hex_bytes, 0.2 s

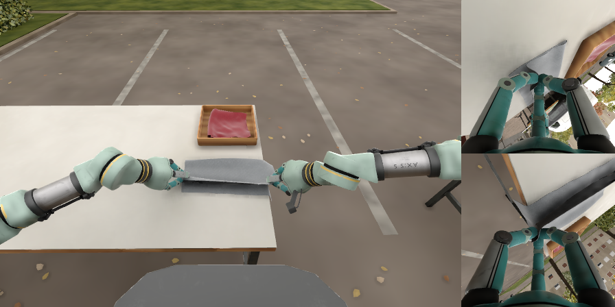R 134 534 414, -43 76 48, -51 -65 56, 0, tips 0 -10 145, 6 5 144, -6 4 144. L -152 534 432, 46 73 51, -40 -34 85, 0, tips 0 8 145, 8 -3 145, -7 -2 145. Base. Head 0 45. Camera 1396, 0 71 71, 100 0 0

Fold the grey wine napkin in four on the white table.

83379B820809800806FFF80080080080080080080080080084C77D808800800800FFF800800800800800800800800800800800800800800
